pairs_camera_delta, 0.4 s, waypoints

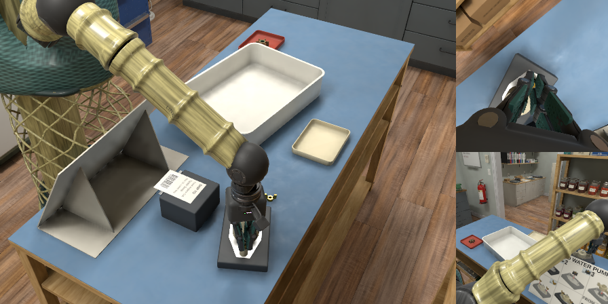R 37 197 1133, 0 75 66, -99 9 -11, 6. Base. Camera 989, 0 -75 -67

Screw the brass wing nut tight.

position x=-1 y=-4 z=+1 rotation rx=+0.4 ry=-2.6 rz=-2.3 grip=+28 | base forward=+0 left=+0 turn_left=+0.0
